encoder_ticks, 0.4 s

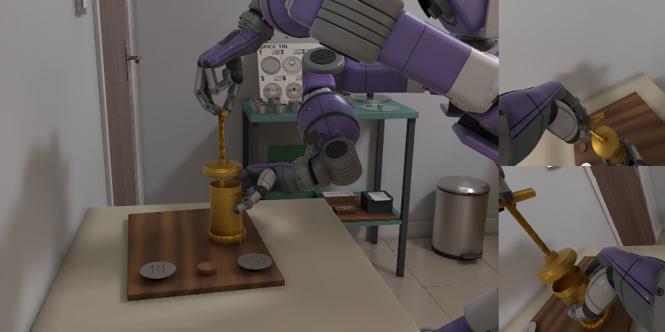R joints 126 3 -118 110 -164 92 13, 548 123 85, 63 64 -44, 71 -71 0, 35, tips 15 12 125, 15 79 125, 6 45 63, -10 42 56. L joints 152 35 -96 103 77 -98 93, 561 127 266, 1 -1 -100, -88 -48 -1, 7, tips 15 -35 124, 23 -56 126, 7 -57 125, -10 -43 55. Torso joints 309. Camera 322 1101 438, 18 -95 -27, -98 -19 0
3482,2082,706,3300,184,3095,2201,35,15,12,125,15,79,125,6,45,63,-10,42,56,3781,2443,960,3216,2929,936,3102,7,15,-35,124,23,-56,126,7,-57,125,-10,-43,55,309

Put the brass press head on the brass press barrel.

3482,2082,707,3301,184,3096,2201,20,17,40,119,19,49,117,6,45,63,-10,42,57,3789,2419,954,3209,2948,882,3182,0,17,-55,117,22,-46,122,6,-50,121,-10,-42,56,308
